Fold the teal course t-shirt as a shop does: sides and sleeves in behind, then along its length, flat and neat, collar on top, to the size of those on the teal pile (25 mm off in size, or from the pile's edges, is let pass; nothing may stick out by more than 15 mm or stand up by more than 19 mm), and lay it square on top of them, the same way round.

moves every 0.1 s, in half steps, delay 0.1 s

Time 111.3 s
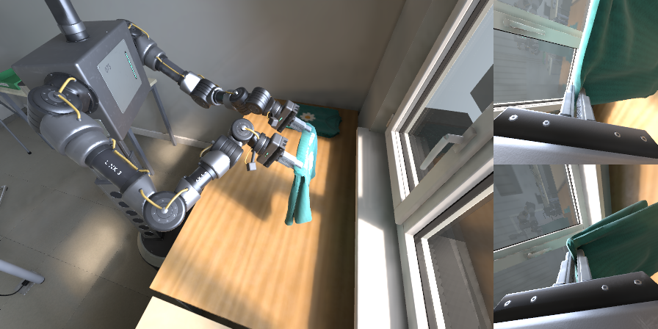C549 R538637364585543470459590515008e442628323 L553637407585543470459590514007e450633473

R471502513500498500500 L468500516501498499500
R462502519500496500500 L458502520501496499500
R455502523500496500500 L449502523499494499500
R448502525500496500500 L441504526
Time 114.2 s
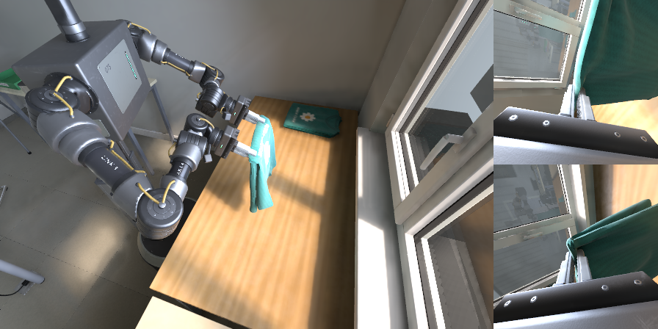C549 R503640381588542480459591510008e443619316 L513639426588542480459591509007e454633505

hold
hold
hold
hold
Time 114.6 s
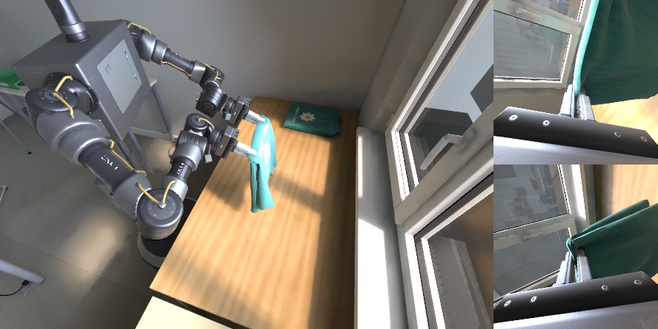C549 R503640381588542480459591510008e443619316 L513639426588542480459591509007e454633505

hold
hold
B500500505
B500500512
R499498501 B500500521
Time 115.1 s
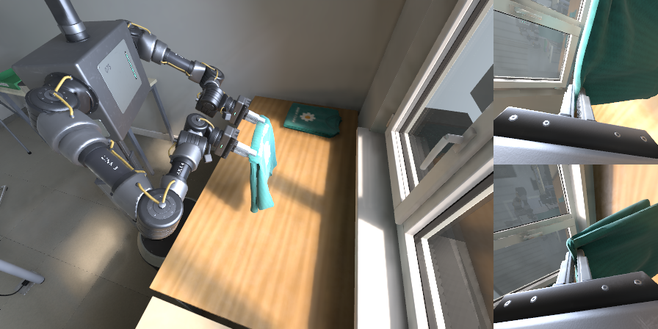C549 R503640382588542480459591509008e443619316 L513639426589542480459591509007e454633506

R499498504 B500500528
L500498506 B500500535
B500500542
R500500503 B500500550
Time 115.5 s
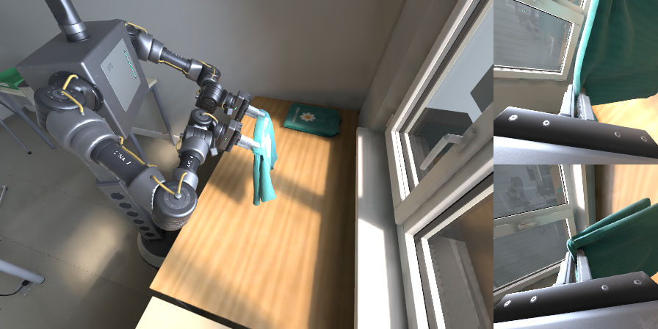C549 R506639393590542487458591506008e452619323 L513639438590542487458591506007e448633513

L499500501 B500500556
R500498503 B500500562
B500500567
L500498503 B500500572
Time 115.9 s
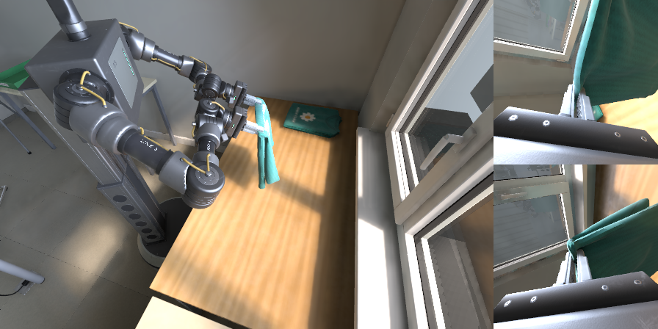C549 R511640417591542501458591500008e468619339 L510639462591542501458591499007e435633526

B500500576
B499500581
R499498501500498500500 B499500583
L497500500 B500500587
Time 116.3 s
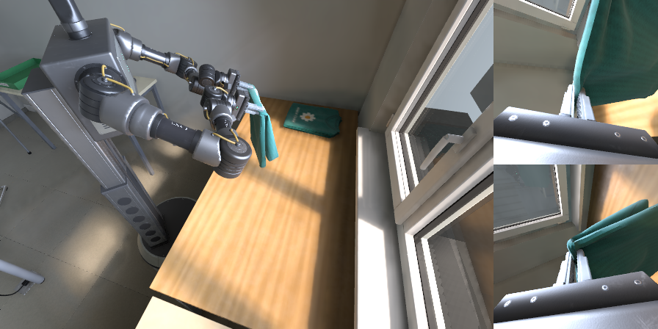C549 R512639450588543520459591491008e486619365 L501639495588542520459591490007e414633541

L496498501500498500500 B500500586
R499500501 B500500589
B500500589
B500500588
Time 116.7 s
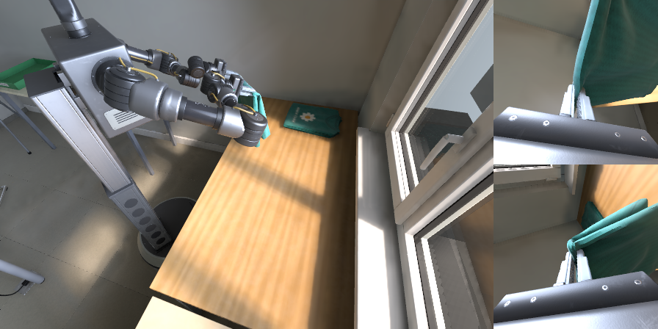C549 R503639488580543542462590480008e499619399 L481639529580542542463591480006e386632552

B499500587
R499498499501500499500 B499500585
B500500583
R500498497 B500500579
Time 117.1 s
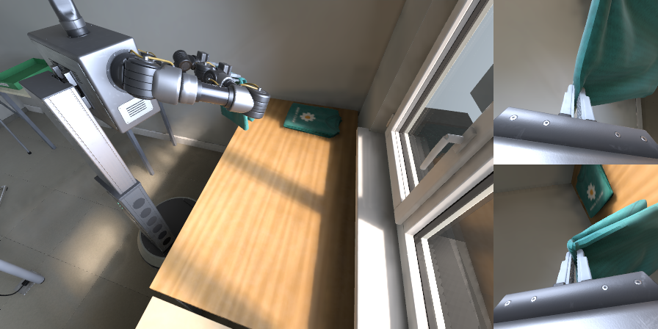C549 R484640523567542561468591472008e504619436 L454639557567542561469591472006e356632555

B500500576
B500500571
B500500566
L501500499 B500500560
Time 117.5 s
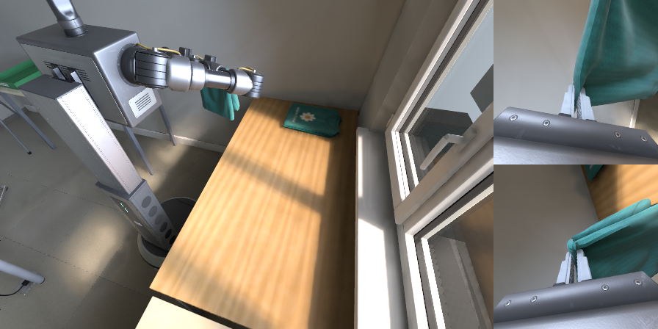C549 R462639549552542574475591466008e500619468 L425639575552542574476591466006e330632552

B500500555
B500500548
R503500497 L501498499 B500500541
B500500533
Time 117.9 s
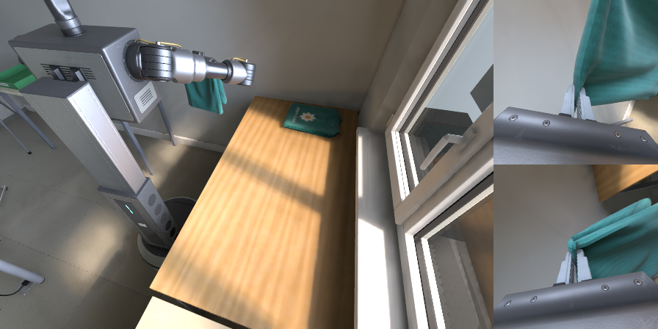C549 R443639564540542582481591462008e493619490 L402640584540542582481591462006e311632546

B500500526
B499500518
R503498497 L504500499500502500500 B500500510
hold
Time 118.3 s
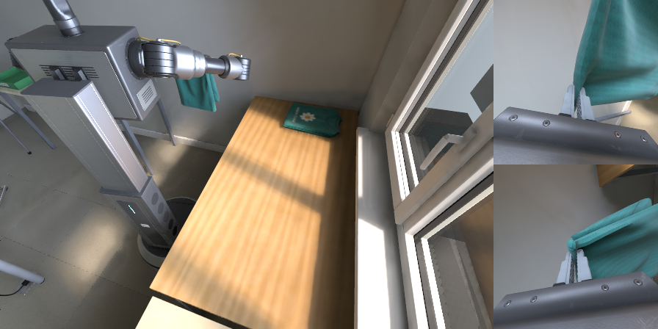C549 R432640570533542584484591461008e488618500 L390639587533542584485591461006e303632542

hold
hold
hold
hold
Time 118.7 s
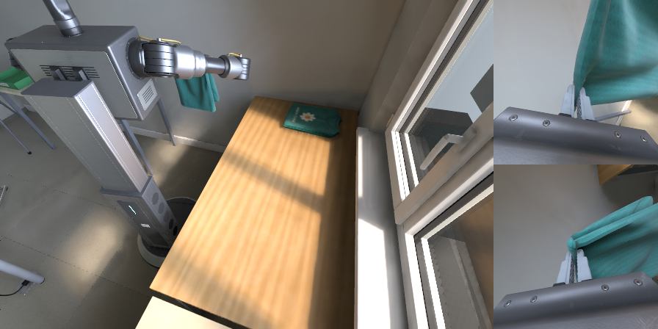C549 R432639570533542585484591461008e488618501 L390640587533542584484591461006e302634541

hold
hold
B503500496
B509500488
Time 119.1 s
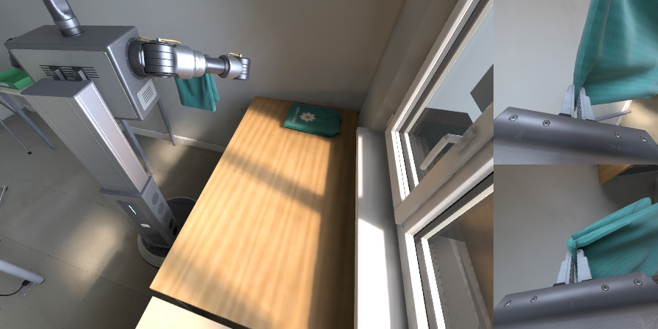C549 R432639570533542585485591461008e488618501 L390639587533542584484591461006e302633541

B516500478
L504502504 B522499469
R504504504 B528499461
B534499453
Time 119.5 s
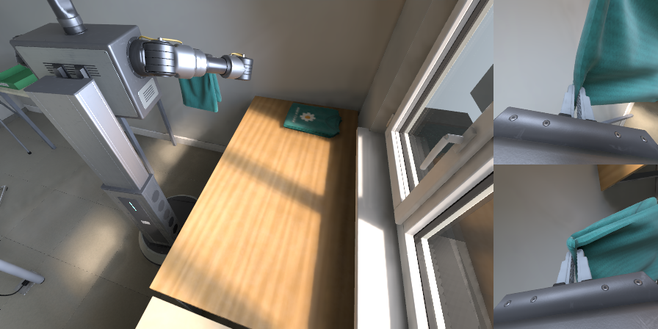C549 R440639571537542583483591462008e493618500 L398639590538542583482591462006e309633549

R504500499 L503500500 B540498447
L501500499 B545497438
R504502501 L504502501 B549497434
B552497431
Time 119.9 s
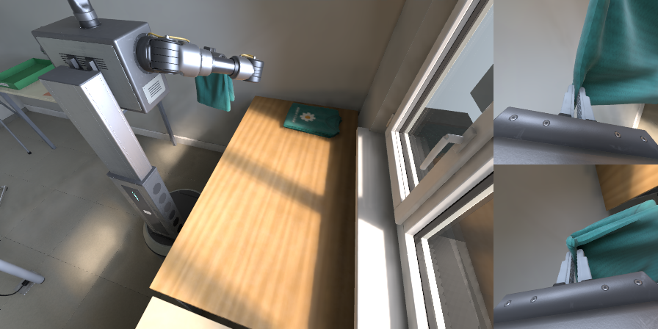C549 R463639572549542576477591465008e505618493 L425639598550542576477591465006e331633571

B556496426
B559496420
B561495418
R503500497 L503500497 B563495416
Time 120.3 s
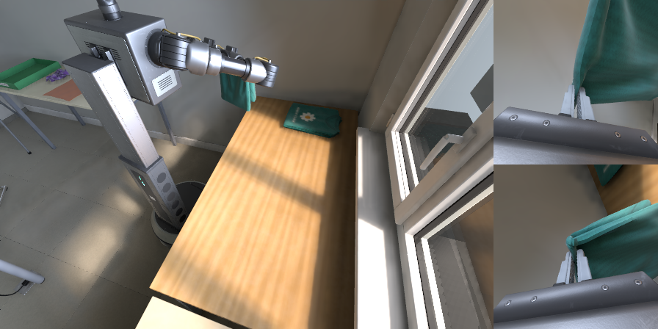C549 R496639569564542564470591471008e520618483 L465639602565542563470591471006e366633595

B564495415
B565495415
B564495414
B564494413
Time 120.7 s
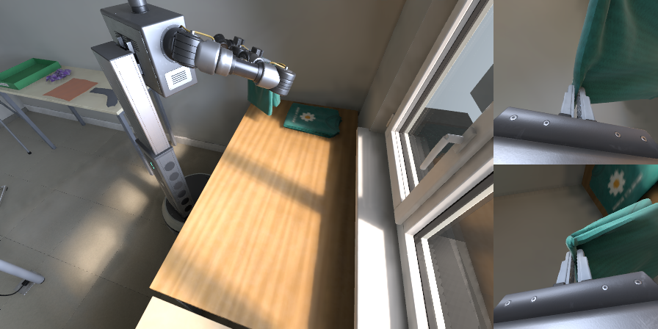C549 R533640556578542546464591479008e534618467 L510640596578542546463591479006e413633613

B563495415
B560495422
B558495425
B553496429
